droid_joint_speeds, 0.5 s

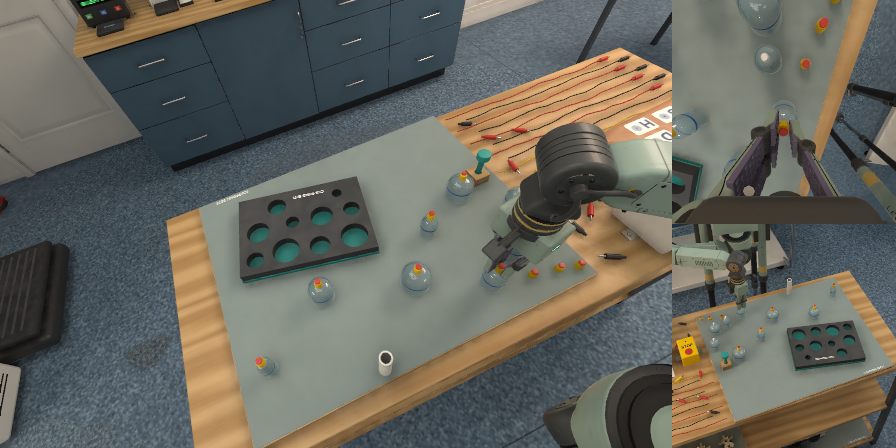R joints 83 104 -60 140 -57 97 -46, 485 -38 94, 0 0 -100, -95 -31 0, 12. Torso joints 571. Base. Camera 296 251 624, 57 -5 -82, -25 -96 -11

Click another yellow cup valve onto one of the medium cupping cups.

[0.00, -0.01, -0.03, 0.02, -0.03, -0.01, 0.00, 0.74, 0.000, 0.000, 0.000, 0.000]
